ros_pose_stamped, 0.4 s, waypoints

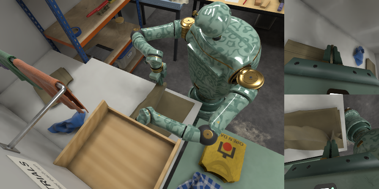R 403 -53 191, -8 11 -99, -85 -52 1, 3. L 743 133 117, 80 7 -60, 43 -76 48, 8. Base. Camera 667 456 999, -14 -52 -85, -89 44 -12
right_pose: {position: {x: 0.4028, y: -0.0528, z: 0.1911}, orientation: {x: -0.870, y: 0.487, z: 0.063, w: 0.029}}
right_gripper: {position: 0.0033}
left_pose: {position: {x: 0.7433, y: 0.1330, z: 0.1175}, orientation: {x: 0.834, y: 0.321, z: 0.431, w: 0.124}}
left_gripper: {position: 0.0085}
base: {forward: 0.0000, left: 0.0000, turn_left: 0.000}

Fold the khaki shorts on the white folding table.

right_pose: {position: {x: 0.3809, y: -0.0208, z: 0.1569}, orientation: {x: -0.872, y: 0.489, z: 0.036, w: 0.012}}
right_gripper: {position: 0.0019}
left_pose: {position: {x: 0.7341, y: 0.1481, z: 0.1029}, orientation: {x: 0.833, y: 0.331, z: 0.413, w: 0.164}}
left_gripper: {position: 0.0074}
base: {forward: -0.0001, left: -0.0001, turn_left: 0.000}
